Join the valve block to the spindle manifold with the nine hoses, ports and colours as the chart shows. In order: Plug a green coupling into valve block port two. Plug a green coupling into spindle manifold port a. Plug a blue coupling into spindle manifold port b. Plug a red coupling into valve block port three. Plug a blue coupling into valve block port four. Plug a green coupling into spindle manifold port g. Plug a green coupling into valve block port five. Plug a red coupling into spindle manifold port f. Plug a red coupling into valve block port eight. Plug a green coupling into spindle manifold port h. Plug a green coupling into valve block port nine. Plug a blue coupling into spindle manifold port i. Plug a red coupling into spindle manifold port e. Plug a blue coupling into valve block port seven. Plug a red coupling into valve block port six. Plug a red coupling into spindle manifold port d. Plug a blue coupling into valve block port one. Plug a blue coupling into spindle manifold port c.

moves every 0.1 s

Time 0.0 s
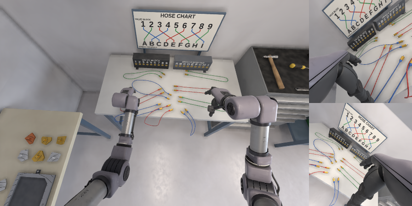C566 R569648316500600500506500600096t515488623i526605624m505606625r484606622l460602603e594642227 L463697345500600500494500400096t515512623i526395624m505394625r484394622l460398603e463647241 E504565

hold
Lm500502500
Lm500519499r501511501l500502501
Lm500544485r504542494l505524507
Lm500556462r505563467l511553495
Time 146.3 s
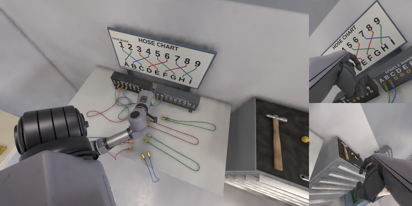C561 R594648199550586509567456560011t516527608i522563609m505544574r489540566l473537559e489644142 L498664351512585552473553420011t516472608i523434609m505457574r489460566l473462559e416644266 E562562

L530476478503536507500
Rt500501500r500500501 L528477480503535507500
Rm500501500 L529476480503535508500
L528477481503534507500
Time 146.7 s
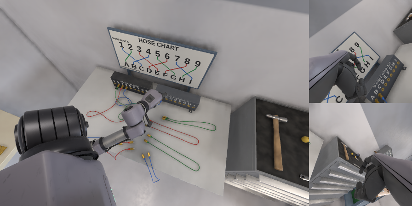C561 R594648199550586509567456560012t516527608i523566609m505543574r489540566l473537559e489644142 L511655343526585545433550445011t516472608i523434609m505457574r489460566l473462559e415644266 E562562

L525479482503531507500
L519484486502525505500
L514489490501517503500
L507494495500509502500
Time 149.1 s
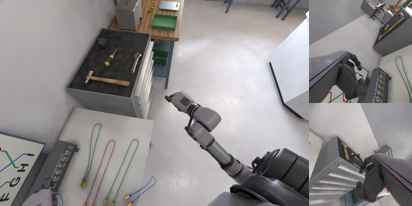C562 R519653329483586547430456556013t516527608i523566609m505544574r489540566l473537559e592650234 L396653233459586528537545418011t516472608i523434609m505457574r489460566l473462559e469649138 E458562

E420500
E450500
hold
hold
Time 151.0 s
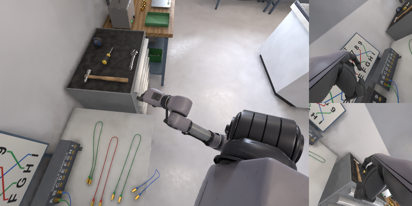C562 R483649331466586537414456525013t516527608i523566609m505544574r489540566l473537559e587646272 L407649195451586511565545439011t516472608i523434609m505457574r489460566l473462559e510645135 E442562

B497504583
B497504581
B498504577
B498504569
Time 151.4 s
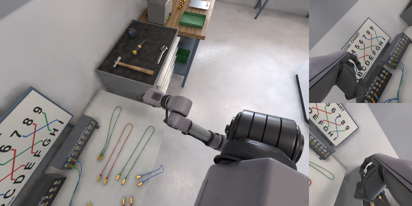C561 R487650332467587538414456527013t516527608i523566609m505544574r489540566l473537559e589647271 L408650198451586511565545438011t516472608i523434609m505457574r489460566l473462559e511646136 E442562

B498504564
L500500500 B498504554
B499503543
B500502531
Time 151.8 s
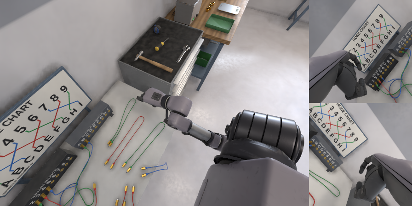C562 R488648332467586538415456527013t516527608i523566609m505544574r489540566l473537559e590645270 L408648199451586512564545437011t516472608i523434609m505457574r489460566l473462559e510644136 E442562

B500501519
B500500509
B500500509
B500501518
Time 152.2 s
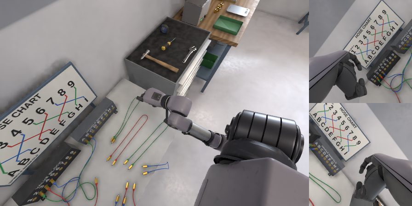C562 R483648336468586539415456529013t516527608i523566609m505544574r489540566l473537559e585644273 L401648204451586512563545436011t516472608i523434609m505457574r489460566l473462559e502644140 E442562

B500502532
B501503544
B501504555
B502505564
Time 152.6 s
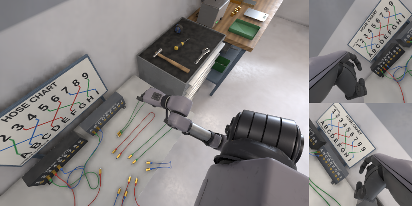C563 R485651329467586538415456527013t516527608i523566609m505544574r489540566l473537559e588648268 L406651196451586512564545438011t516472608i523434609m505457574r489460566l473462559e508647133 E442562

B502505571
B502505577
B501505580
B501505583
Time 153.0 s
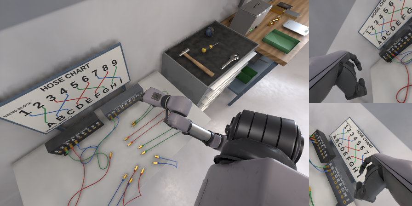C562 R488650332468586539415456529013t516527608i523566609m505544574r489540566l473537559e587647270 L406650200451586513563545436011t516472608i523434609m505457574r489460566l473462559e509646134 E442562

B501505582
B501505579
B501505574
B502505567
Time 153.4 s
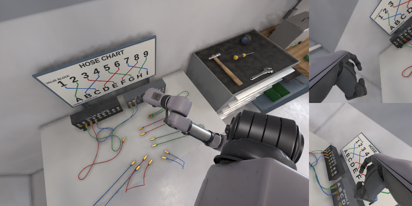C562 R485649330467586538414456526013t516527608i523566609m505544574r489540566l473537559e588645270 L407648196451586511565545438011t516472608i523434609m505457574r489460566l473462559e510645134 E442562

B502504559
B501503550
B500502538
B500502526
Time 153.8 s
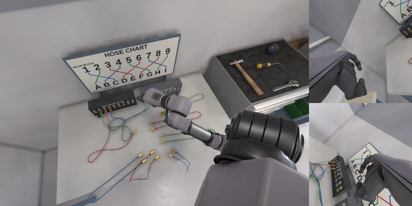C562 R489651331467586538415456527013t516527608i523566609m505544574r489540566l473537559e591647269 L409650198451586512564545437011t516472608i523434609m505457574r489460566l473462559e511647135 E442562

B501501513
hold
hold
hold
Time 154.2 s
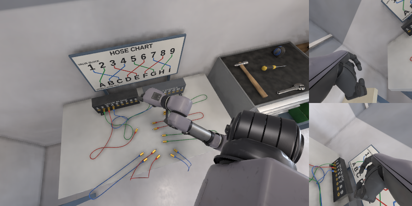C561 R485649334468586539415456528013t516527608i523566609m505544574r489540566l473537559e586645271 L403649201451586512563545437011t516472608i523434609m505457574r489460566l473462559e505645138 E442562

hold
hold
R503504501499502500500
R507510502497505500500
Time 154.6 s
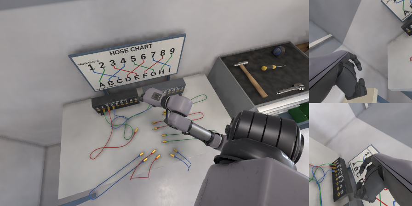C561 R485649334468587538415456529013t516527608i523566609m505544574r489540566l473537559e587645271 L403649201451586512563545437011t516472608i523434609m505457574r489460566l473462559e505645138 E442562

R514519504494509500500
R520526507491513500500
R527536510488517499500
R532542511487521499500
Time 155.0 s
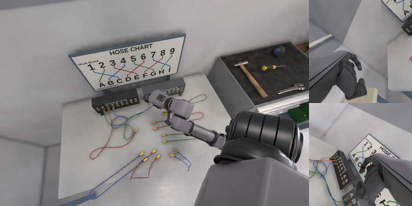C561 R493660336475591532422461549013t516527608i523566609m505544574r489540566l473537559e594642271 L403649201451586512563545437011t516472608i523434609m505457574r489460566l473462559e505645138 E442562

R534544511486522500500
R534545511486522500500
R533543512486521499500
R532543512486521499500
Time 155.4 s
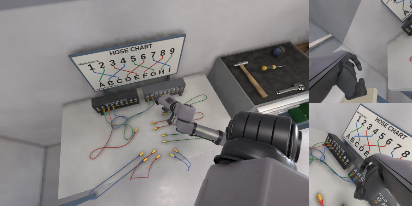C561 R505676340482596521438472574013t516527608i523566609m505544574r489540566l473537559e601637273 L403649201451586512563545437011t516472608i523434609m505457574r489460566l473462559e505645138 E442562

R532543511487521499500
R533544511487522499500
R530541511488520500500
R527538511489517500500
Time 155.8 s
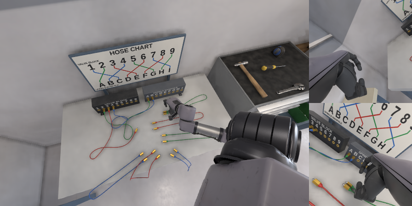C561 R520696345487599505466491594013t516527608i523566609m505544574r489540566l473537559e603635277 L403649201451586512563545437011t516472608i523434609m505457574r489460566l473462559e505645138 E442562

R520533511491513499500
R514530510493510499500
R506522508
R502515506
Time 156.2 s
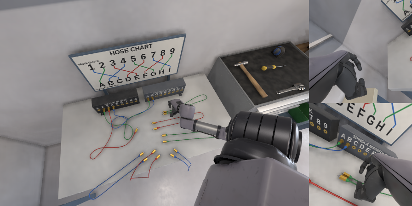C561 R527708348488599497480500598013t516527608i523566609m505544574r489540566l473537559e601636280 L403649201451586512563545437011t516472608i523434609m505457574r489460566l473462559e505645138 E442562

R500509503
R500506502
R500503501
hold
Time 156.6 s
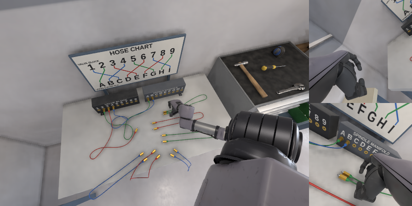C561 R527711349488599497480500598013t516527608i523566609m505544574r489540566l473537559e599637280 L403649201451586512563545437011t516472608i523434609m505457574r489460566l473462559e505645138 E442562

hold
hold
R494501498
R487504496500499500500
R477507493500497500500
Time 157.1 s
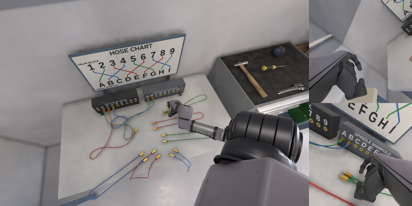C561 R524712349488599497479500598013t516527608i523566609m505544574r489540566l473537559e597639278 L403649201451586512563545437011t516472608i523434609m505457574r489460566l473462559e505645138 E442562

R471509491500496500500
R471511491500496500500
R474513492500497500500
R483516495500498500500
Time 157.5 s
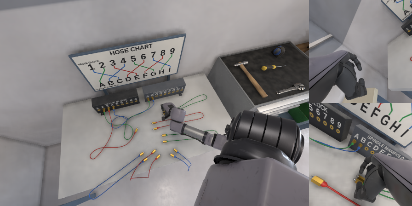C561 R513716345488599497474500597013t516527608i523566609m505544574r489540566l473537559e585646273 L403649201451586512563545437011t516472608i523434609m505457574r489460566l473462559e505645138 E442562

R490517497
R497515499
R500511500
R505506501
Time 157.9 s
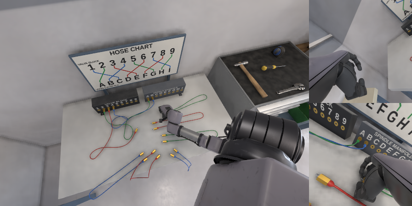C561 R510722345488599497473500596013t516527608i523566609m505544574r489540566l473537559e580648271 L403649201451586512563545437011t516472608i523434609m505457574r489460566l473462559e505645138 E442562

R508502502
R512500503
R513500504
R514500504
